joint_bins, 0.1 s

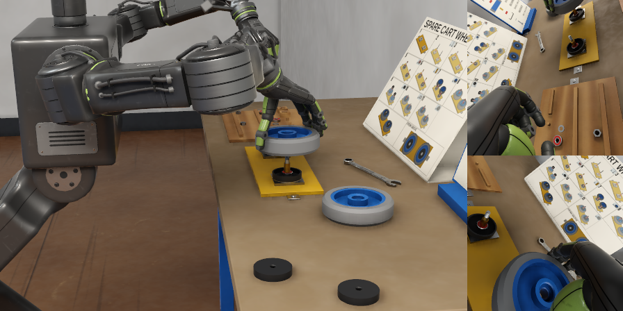R joints 104 45 -96 127 67 -61 56, 427 -65 88, 5 4 -100, 83 56 7, 96, tips 15 -24 118, 21 111 121, 4 110 124, -12 106 122, -28 102 103. L joints 86 82 -71 98 117 -79 -43, 418 378 118, 0 0 -100, -51 86 0, 11, tips 17 -29 106, 17 -65 108, 7 -44 74, -10 -40 66, -21 -39 60. Torso joints 331. Base. Camera 200 -1458 508, 8 95 -31, 100 -9 -2

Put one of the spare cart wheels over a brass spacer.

124 130 127 127 126 132 128 255 128 128 128 128 128 128 128 128 128 128 128 128 128 128 128 128 128 128 128 128 128 128 28 128 128 128 128 128 128 128 128 128 128 128 128 128 128 128 128 128 128 128
